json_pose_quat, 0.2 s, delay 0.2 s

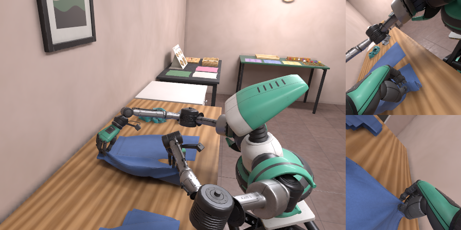R 752 -222 881, 25 -5 -97, 57 81 11, 0, tips 16 37 124, 22 53 125, 2 49 126, -12 47 122, -28 49 109. L 402 -55 906, 1 0 -100, 24 97 0, 0, tips 15 -47 121, 21 -62 124, 5 -59 125, -12 -58 122, -28 -59 109. Base. Camera 475 856 1540, -4 -92 -39, -100 3 3
{"right": {"position": [0.752, -0.222, 0.881], "rotation": [0.129, 0.307, 0.943, 0.018], "gripper": 0.000, "thumb": [0.016, 0.037, 0.124], "index": [0.022, 0.053, 0.125], "middle": [0.002, 0.049, 0.126], "ring": [-0.012, 0.047, 0.122], "little": [-0.028, 0.049, 0.109]}, "left": {"position": [0.402, -0.055, 0.906], "rotation": [0.002, 0.122, 0.993, 0.002], "gripper": 0.000, "thumb": [0.015, -0.047, 0.121], "index": [0.021, -0.062, 0.124], "middle": [0.005, -0.059, 0.125], "ring": [-0.012, -0.058, 0.122], "little": [-0.028, -0.059, 0.109]}, "base": [0.000, 0.000, 0.000]}

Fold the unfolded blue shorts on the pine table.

{"right": {"position": [0.751, -0.222, 0.881], "rotation": [0.129, 0.307, 0.943, 0.019], "thumb": [0.020, 0.074, 0.104], "index": [0.019, 0.032, 0.115], "middle": [0.006, 0.036, 0.119], "ring": [-0.012, 0.048, 0.122]}, "left": {"position": [0.401, -0.055, 0.906], "thumb": [0.020, -0.073, 0.105], "index": [0.020, -0.047, 0.118], "middle": [0.004, -0.049, 0.120], "ring": [-0.012, -0.057, 0.122]}, "base": [-0.011, -0.031, 0.022]}
